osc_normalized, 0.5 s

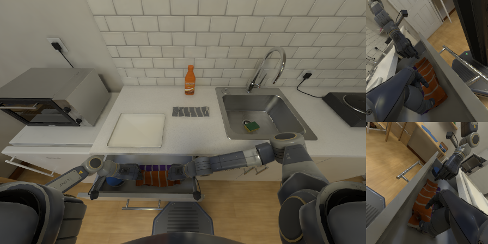R 276 37 836, 8 3 -100, 1 100 3, 20, tips 15 23 125, 15 71 126, 6 43 73, -9 41 65, -22 39 58. L 278 252 835, 8 -4 -100, 1 100 -4, 18, tips 15 -23 125, 15 -70 126, 6 -43 73, -10 -40 65, -22 -39 59. Base. Head 0 52. Camera 108 1 1540, 62 0 -78, 0 -100 0

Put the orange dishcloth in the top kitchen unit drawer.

[0.019, -0.007, 0.214, 0.000, -0.023, -0.001, 0.56, 0.000, 0.000, 0.000, 0.000, 0.000, 0.000, 0.000, 0.000, 0.000, 0.000, 0.000, 0.000, 0.000, 0.000, 0.000, 0.018, 0.006, 0.217, 0.001, -0.021, 0.001, 0.55, 0.000, 0.000, 0.000, 0.000, 0.000, 0.000, 0.000, -0.003, 0.011, 0.000, 0.000, 0.000, 0.000, 0.000, 0.000, 0.000, 0.000, 0.000, 0.000, 0.000]
